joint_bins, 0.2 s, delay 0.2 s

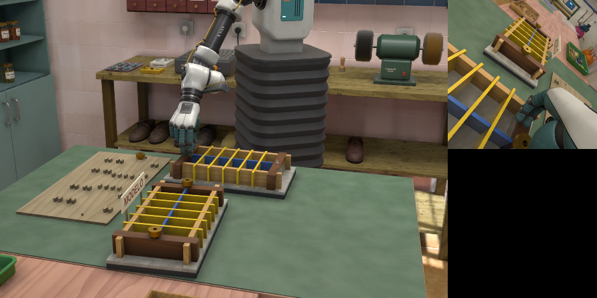R joints 12 33 90 14 -69 31, 493 -477 85, 0 0 -100, 87 -49 0, 38, tips 13 19 125, 24 71 125, 6 71 125, -10 40 66, -21 39 60. Torso joints 441. Base. Camera 2013 -784 640, -91 25 -34, 26 97 0

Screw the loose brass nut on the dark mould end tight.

128 128 129 128 128 128 89 128 128 128 128 128 128 128 128 128 128 128 128 128 128 128 128 128 128 128
